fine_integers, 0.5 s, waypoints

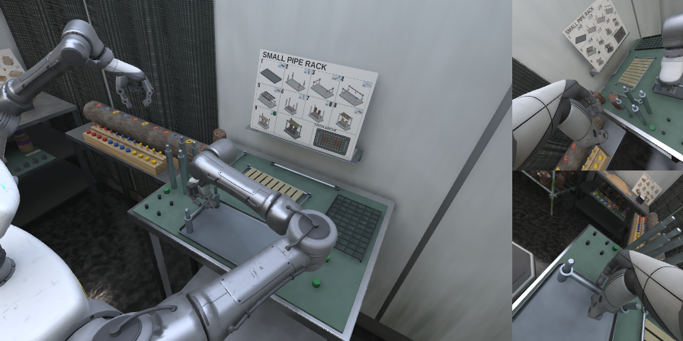R 560 26 69, -1 -20 -98, 2 98 -20, 9, tips 17 33 122, 18 69 124, 7 47 79, -11 43 70. L 611 326 335, 0 0 -100, -87 48 0, 35, tips 14 -25 134, 26 -76 135, 6 -76 135, -11 -44 71. Base. Camera 40 -458 745, 70 39 -60, 52 -85 4
55988,2617,6886,-408,-31155,3189,910,1674,3256,12188,1810,6912,12350,674,4659,7882,-1114,4349,7020,61138,32562,33515,-15937,27061,-55,3455,1441,-2528,13408,2593,-7631,13506,645,-7575,13518,-1063,-4383,7097,0,0,0

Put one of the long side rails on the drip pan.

56455,-613,12085,-2005,-31014,2861,925,1650,3323,12192,1811,6874,12391,704,4671,8041,-1112,4322,7147,61136,32562,33514,-15933,27055,-36,3452,1474,-2533,13411,2591,-7636,13504,643,-7581,13514,-1063,-4402,7067,-2,0,-4
